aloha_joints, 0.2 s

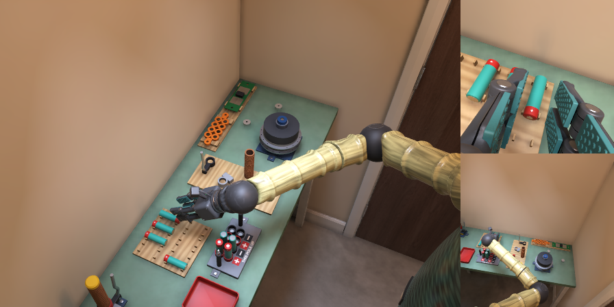R joints 52 35 112 112 18 69 61, 807 -10 101, 75 20 -62, 24 -97 -3, 31. Torso joints 730. Base. Camera 274 501 1195, 37 -53 -76, -82 -57 0
[0.900, 0.605, 1.951, 1.950, 0.314, 1.199, 1.061, 0.27, 0.730, 0.000, 0.000, 0.000]

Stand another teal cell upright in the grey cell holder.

[0.921, 0.561, 1.944, 1.889, 0.335, 1.268, 1.070, 0.27, 0.730, 0.000, 0.000, 0.000]
